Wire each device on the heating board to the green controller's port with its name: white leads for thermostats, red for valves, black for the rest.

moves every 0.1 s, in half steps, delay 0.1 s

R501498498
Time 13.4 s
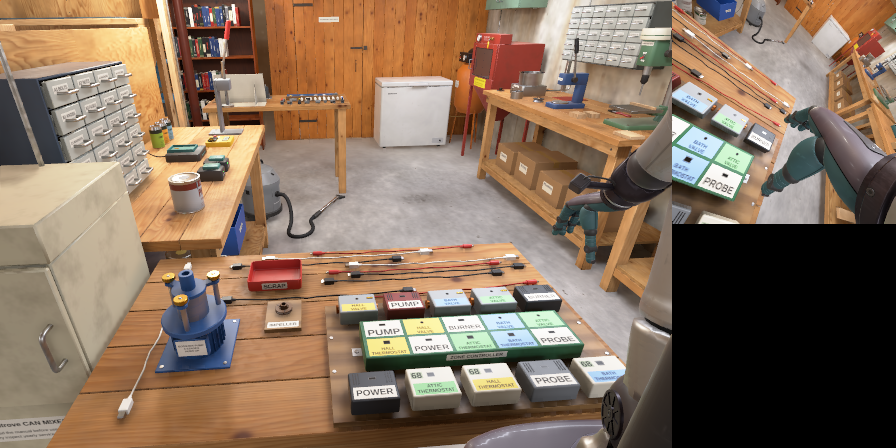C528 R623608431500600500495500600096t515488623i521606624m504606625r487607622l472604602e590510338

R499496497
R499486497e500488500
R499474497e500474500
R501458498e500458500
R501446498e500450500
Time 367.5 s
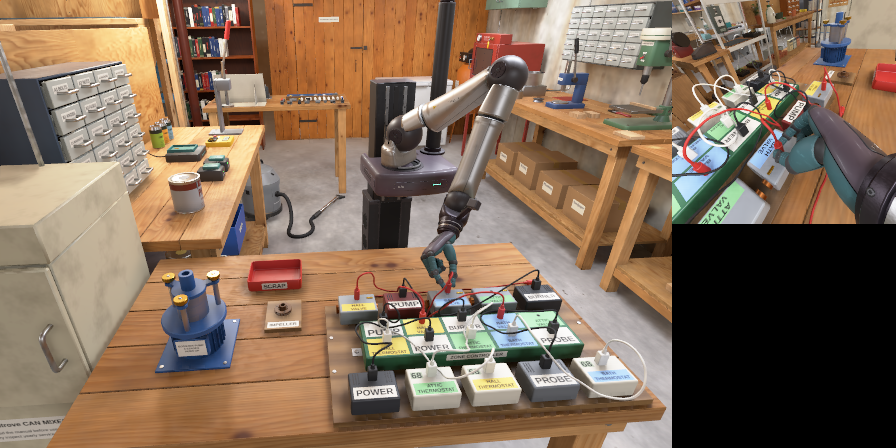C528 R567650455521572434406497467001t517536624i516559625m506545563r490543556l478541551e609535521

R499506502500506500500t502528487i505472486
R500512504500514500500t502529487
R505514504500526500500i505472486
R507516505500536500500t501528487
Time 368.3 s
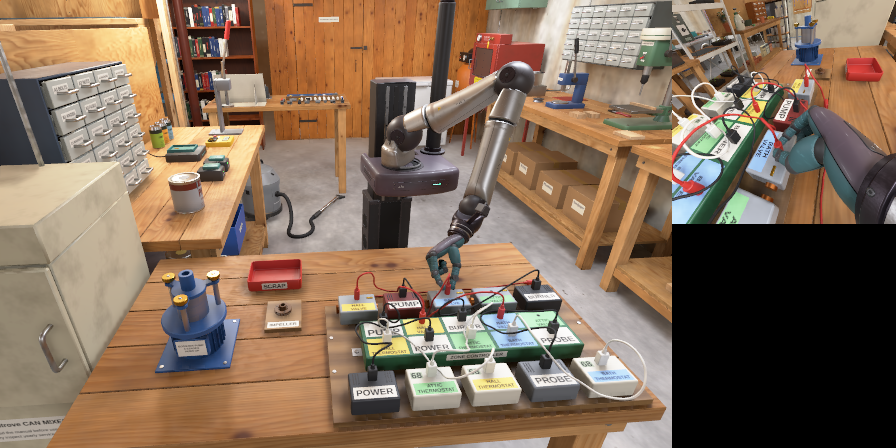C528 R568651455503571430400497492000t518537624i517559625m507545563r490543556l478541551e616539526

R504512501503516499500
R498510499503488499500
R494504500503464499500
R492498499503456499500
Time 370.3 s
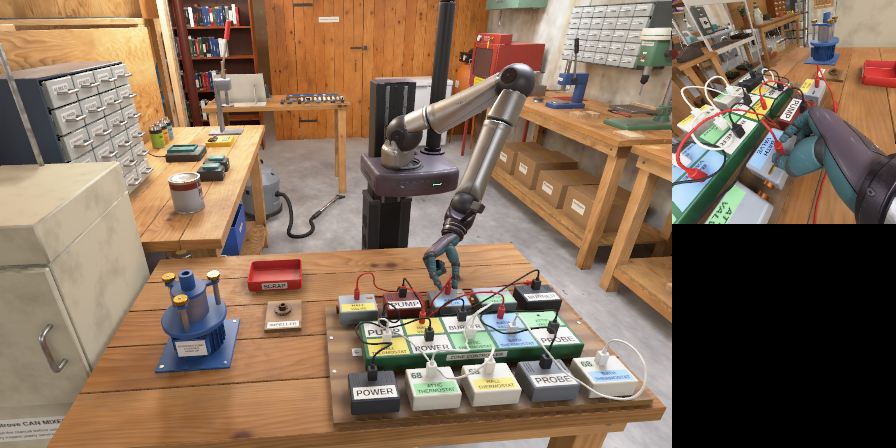C528 R568651455515572432403497476011t516529624i515566625m507545566r490541558l478539553e618540527

Rm500498506r500500503
Rr500500502l500501503
R496490509m500500502r500500502
R494476521m500500502r500500502l500500502
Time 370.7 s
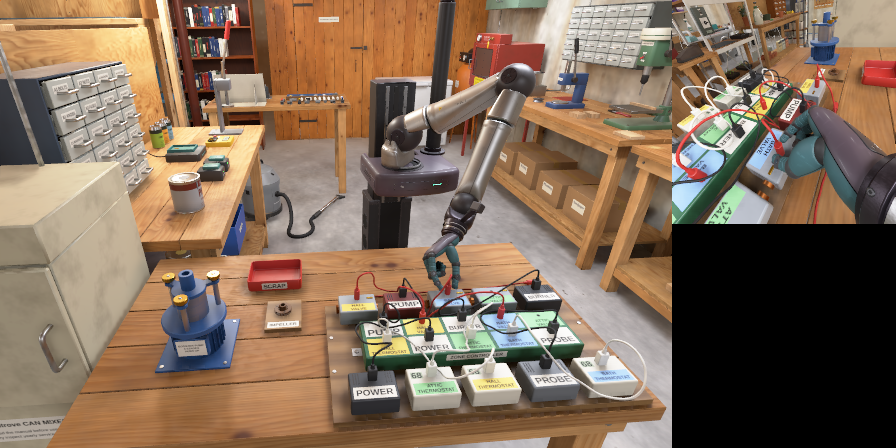C528 R568651455515572432403497476011t515528624i515565625m507543572r490540563l478539557e618540527

R496454533503504497500r500500502l500500501
R499434540509510493500r500500502l501500501
R506428539514516491500r500500502l501500501
R514440529518518488500e470428574
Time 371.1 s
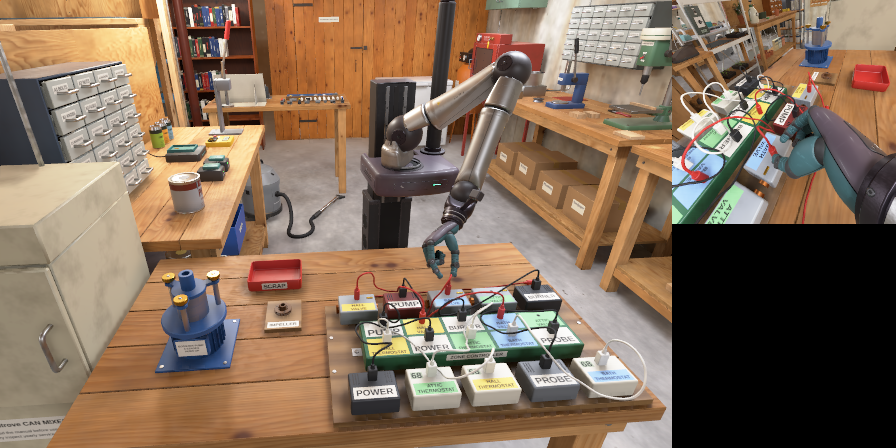C528 R567643460514574434402500479011t515528624i515565625m507543574r490540565l479540559e616533534

R523454518519518486500e437420535
R524462510519518484500e399410499
R522466511520518487500e383414481
R516476513522516489500e378430466
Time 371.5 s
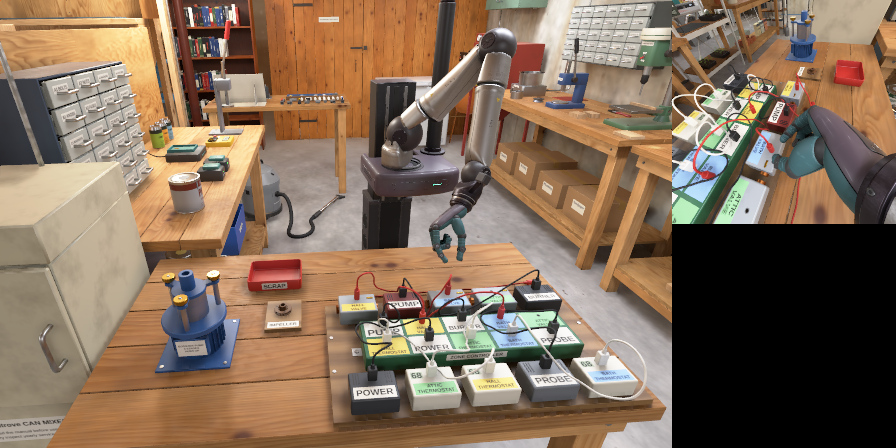C528 R571635463514579441401510490011t515528624i515565625m507543574r490540566l479539559e607520542

R516480513519512490500e376444459
R516480509514510493500e375458452
R515482506511510494500e371472444
R516478504509510493500e368482443
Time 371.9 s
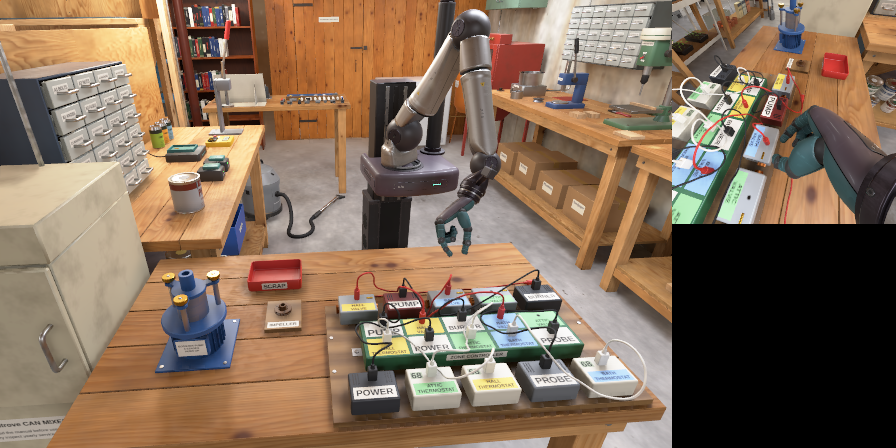C528 R574632465514584448401516499011t515528624i515565625m507543574r490540566l479539559e586509536

R516480504511510494500e370496442
R517480505511508494500e375508441
R517478505510510491500e373518441
R527476507513514488500e366536431
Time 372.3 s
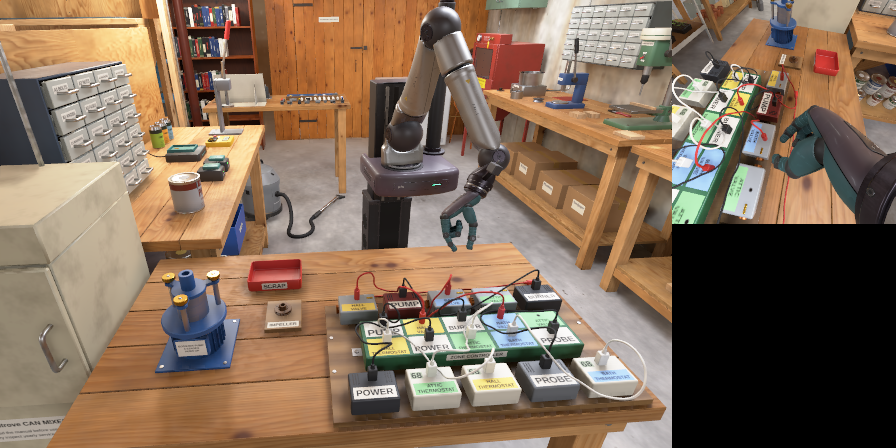C528 R577629466513587453402518506011t515528624i515565625m507543574r490540566l479539559e564507526

R536472506517518483500e372552427
R544472509522522483500e392560431
R553472513525524480500e423558439
R568476519533530477500e458556444
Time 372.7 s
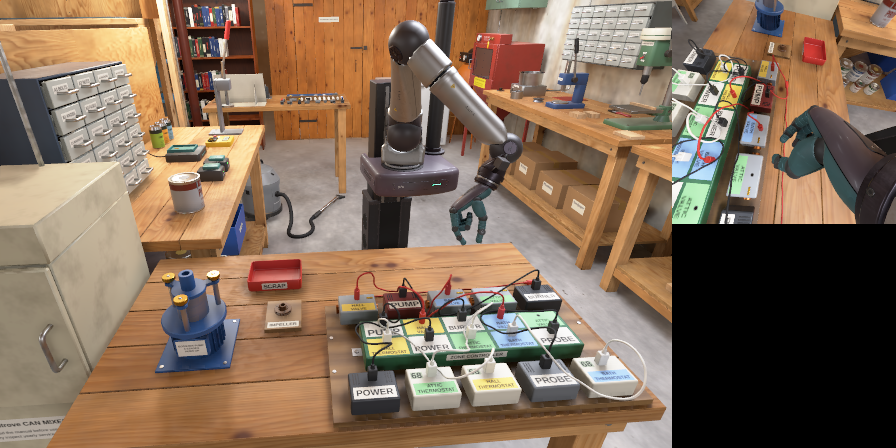C528 R583624467516591461405525519011t515528624i515565625m507543574r490540566l479539559e543515515

R584482523539536472500e485554445
R592492524543540472500
R595500525544540470500
R593512526544542470500
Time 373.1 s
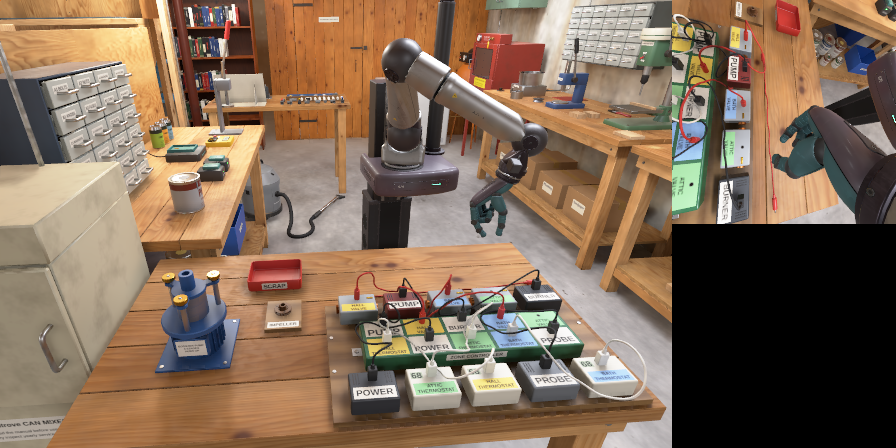C528 R598622471523595477416531545011t515528624i515565625m507543574r490540566l479539559e539524505

R589522525544542470500
R584536523544542470500
R577548522544540470500
R570560519544540470500
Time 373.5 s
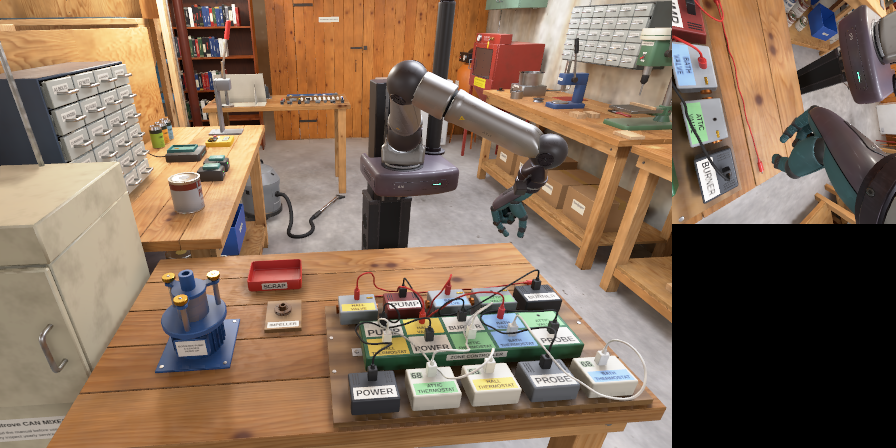C528 R614626476536593495437529572011t515528624i515565625m507543574r490540566l479539559e541535496

R562570518544542470500
R555578518544542470500e474626453
R550580516542540470500e466632461
R542578514539538472500e469628470
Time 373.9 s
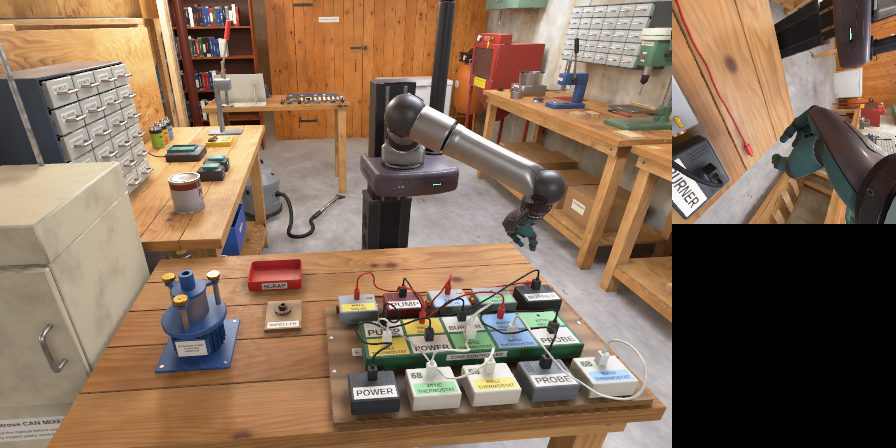C528 R626638479552585508461516591011t515528624i515565625m507543574r490540566l479539559e540552487

R534572511533532477500
R524568510524524484500
R515560506515514489500
R507548505507508494500
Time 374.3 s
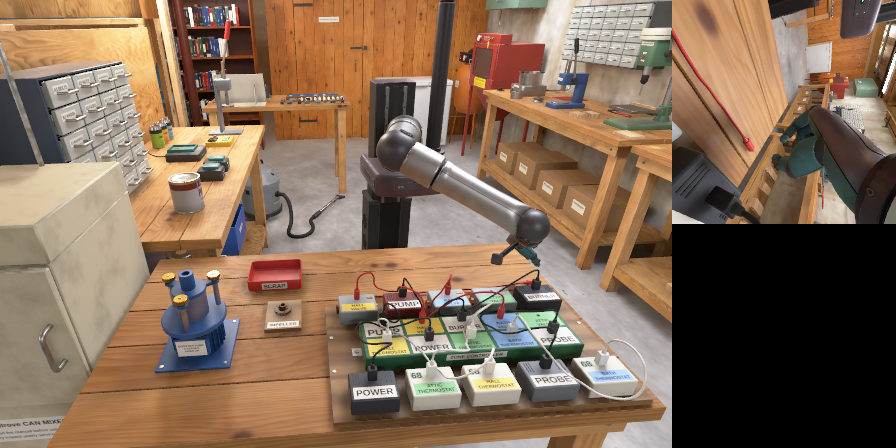C528 R632650481564576512479502598011t515528624i515565625m507543574r490540566l479539559e535572483

R501534503
R499520502
R497508501
hold
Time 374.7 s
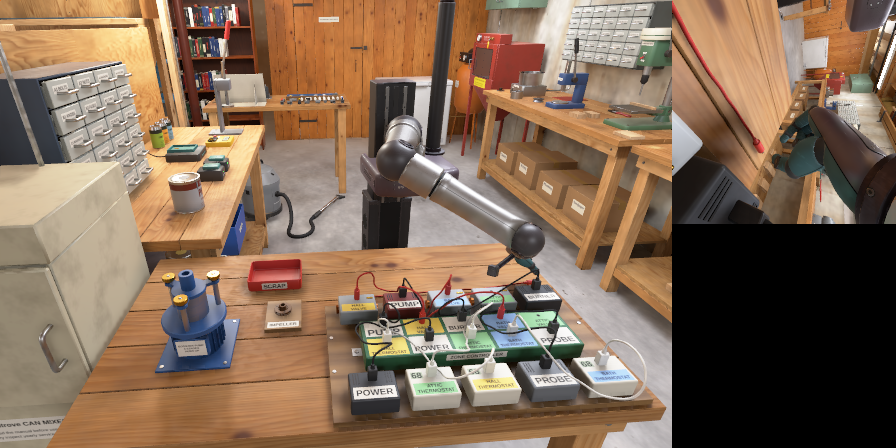C528 R633656481566574512481500598011t515528624i515565625m507543574r490540566l479539559e535578482

hold
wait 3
R500516504
R500536504
R500550504
